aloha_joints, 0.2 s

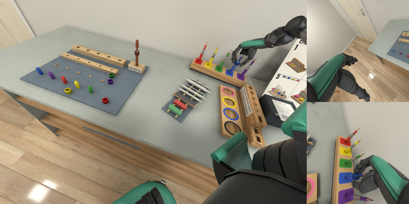R joints 108 103 -87 69 101 -63 -38, 388 -740 917, -2 -14 -99, 100 -4 -1, 23, tips 15 28 124, 24 66 125, 6 67 125, -10 41 61, -22 40 55. L joints 147 48 -77 80 83 -116 44, 484 288 1290, 0 0 -100, -95 -30 0, 96, tips 15 12 123, 21 -106 124, 4 -106 125, -13 -107 122, -28 -104 102. Torso joints 167. Base. Head -32 39. Camera 168 -46 1203, 50 -42 -76, -52 -84 12
[2.573, 0.831, -1.344, 1.402, 1.450, -2.016, 0.771, 1.00, 0.015, 0.012, 0.123, 0.021, -0.106, 0.124, 0.004, -0.106, 0.125, -0.013, -0.107, 0.122, -0.028, -0.104, 0.102, 1.881, 1.802, -1.510, 1.196, 1.759, -1.097, -0.668, 0.24, 0.015, 0.028, 0.124, 0.024, 0.066, 0.125, 0.006, 0.067, 0.125, -0.010, 0.041, 0.061, -0.022, 0.040, 0.055, 0.167, 0.000, 0.000, 0.000, -0.566, 0.683]

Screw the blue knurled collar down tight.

[2.573, 0.831, -1.344, 1.401, 1.450, -2.017, 0.771, 1.00, 0.015, 0.012, 0.123, 0.021, -0.106, 0.124, 0.004, -0.106, 0.125, -0.013, -0.107, 0.122, -0.028, -0.104, 0.102, 1.916, 1.665, -1.524, 0.886, 2.006, -1.314, -1.215, 0.24, 0.015, 0.028, 0.124, 0.024, 0.065, 0.125, 0.006, 0.067, 0.125, -0.010, 0.041, 0.062, -0.022, 0.041, 0.057, 0.167, 0.000, 0.000, 0.000, -0.566, 0.681]
